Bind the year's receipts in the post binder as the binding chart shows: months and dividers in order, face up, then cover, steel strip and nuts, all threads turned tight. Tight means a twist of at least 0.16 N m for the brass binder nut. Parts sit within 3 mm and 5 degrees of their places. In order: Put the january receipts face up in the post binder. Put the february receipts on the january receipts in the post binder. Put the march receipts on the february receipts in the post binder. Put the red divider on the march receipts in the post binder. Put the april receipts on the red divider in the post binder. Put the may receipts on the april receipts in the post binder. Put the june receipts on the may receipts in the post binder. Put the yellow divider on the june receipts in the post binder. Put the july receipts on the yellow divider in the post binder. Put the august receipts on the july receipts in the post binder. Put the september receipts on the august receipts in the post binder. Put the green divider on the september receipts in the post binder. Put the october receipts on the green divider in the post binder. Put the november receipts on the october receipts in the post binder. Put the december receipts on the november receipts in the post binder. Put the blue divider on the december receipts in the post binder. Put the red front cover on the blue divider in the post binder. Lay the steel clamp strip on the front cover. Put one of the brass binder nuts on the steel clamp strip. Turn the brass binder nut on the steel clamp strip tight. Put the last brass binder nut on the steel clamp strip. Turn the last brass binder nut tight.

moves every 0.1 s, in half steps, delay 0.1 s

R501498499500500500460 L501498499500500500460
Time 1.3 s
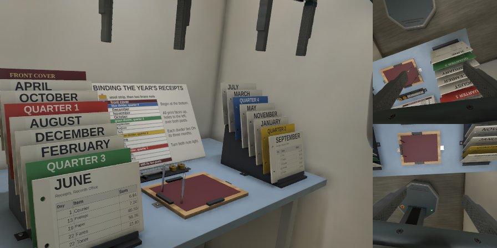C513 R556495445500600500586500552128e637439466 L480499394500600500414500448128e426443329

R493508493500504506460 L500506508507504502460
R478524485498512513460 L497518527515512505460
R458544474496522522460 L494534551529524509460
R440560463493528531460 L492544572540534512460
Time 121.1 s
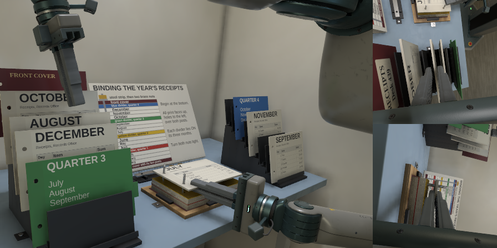C513 R510580438417501556500400500003e651576394 L443534418529595494565475428014e427466338

L510542491
L510534493
L507520496
hold
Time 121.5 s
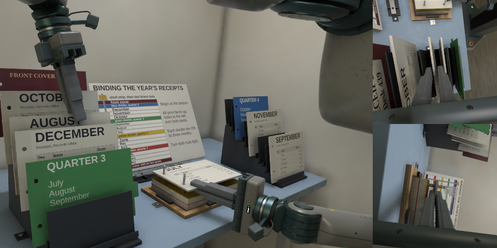C513 R510581437417501556499400500003e651576394 L444542417529595494565475428014e427469337

hold
hold
hold
R503498500501500501510 L501496499499500501486
hold
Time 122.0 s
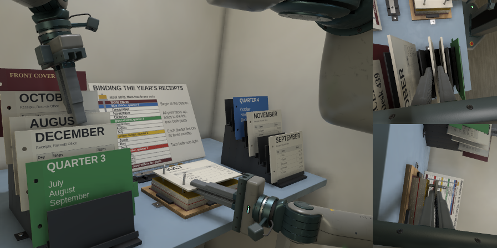C513 R510581437417501556499400500003e651576394 L444542417529595494565476428009e427470337

R503498500
hold
R509498498 L501488501
R519498494 L498470504
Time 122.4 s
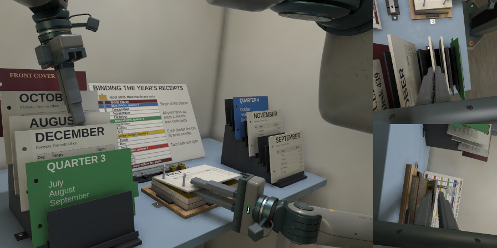C513 R510581437417500556500400500014e651576395 L444542417529596493566475429004e427469337

R529498490 L494442511
R537498488 L491412516e501464516
R542498487 L496394528
R542498487 L512394540
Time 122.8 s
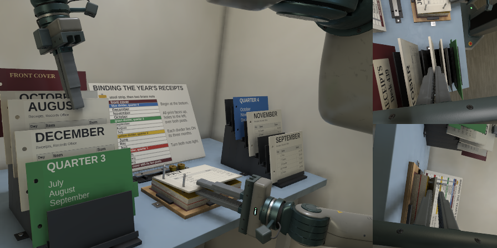C513 R515581436417500556500400500014e655575395 L442532419529596494566475429004e427467338

R536490489503500503500 L538414557
R522476491511500509500 L565448573
R510458493519500518500 L586476584
R503440492528500526500 L597490587e506484591
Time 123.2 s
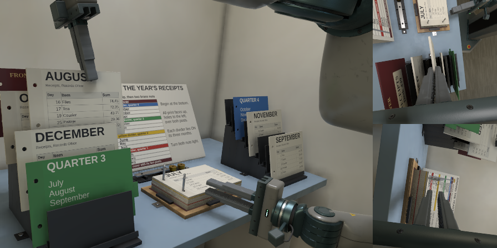C513 R520578434417496556503400497013e661574395 L449519429528596493566475429004e427460347

R503428489534500532500 L601494589e510484595
R505422485536498535500 L600494588e516484601
R507422483536498535500 L602496586e520490603
R507420483538498533500 L602496586e524492602
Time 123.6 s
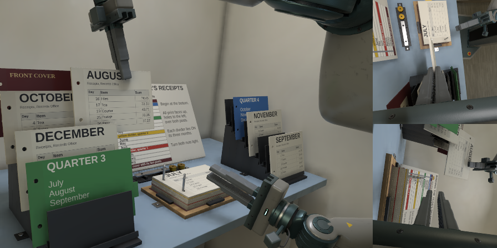C513 R520567432420471553520404478013e658576408 L465519445528596493566475429004e429457364

R507428483537498532500 L603500582497500497500e530494605
R506438486531500529500 L605506572491500490500e534504607
R506456489522500521500 L602516554481500482500e535518602
R503474495 L593526535474500475500
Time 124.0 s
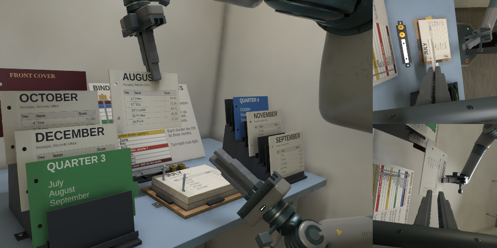C513 R521555430428447544537417459013e651577419 L485520459533594488564468430004e435457387

L587530522470500473500
L583532514468500470500
L581530513468500470500
L580530511468498470500
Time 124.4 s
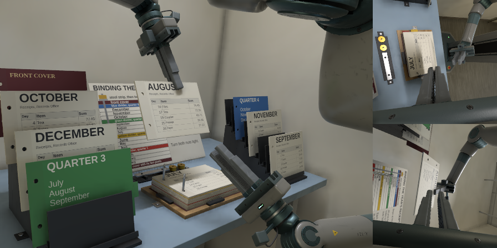C513 R521553429429445543538418458013e651577420 L497525462547584473558448437004e439463398

L579528513468498470500
L580528514468498470500
R496494501 L574526514469500471500
R485484508 L564522512473500476500
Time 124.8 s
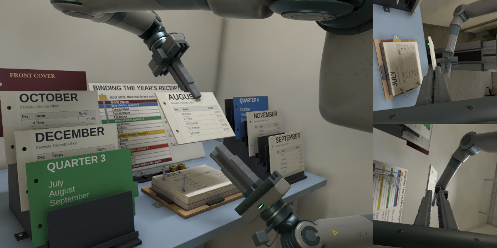C513 R521553430429445543538418458013e651577420 L510530465561568459547427450004e446474409

R475476514 L546516507481500482500
R468472518
R469474517
R475478514 L504498499
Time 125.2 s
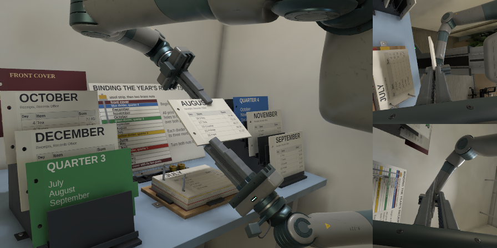C513 R517550432429444543539418458013e648578421 L518533466567557452539418458004e453482416

R484484509
R491490505
hold
hold
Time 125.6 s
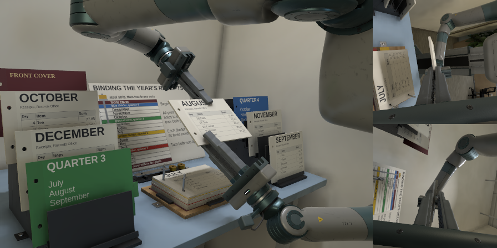C513 R513547434429444543539418458013e645578422 L518533466567557452539418458004e453482417

hold
hold
hold
L500498497
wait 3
